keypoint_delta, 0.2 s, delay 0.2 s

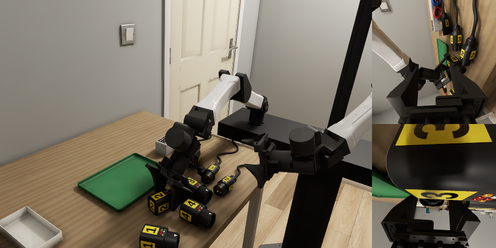R -35 563 694, -49 76 -42, 65 0 -76, 72. L 198 435 767, -85 25 46, 19 97 -17, 75. Camera 1385, 2 41 91, 100 -4 0

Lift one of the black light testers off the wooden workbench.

R499500500521500476480500525 L500500500500500500500500500
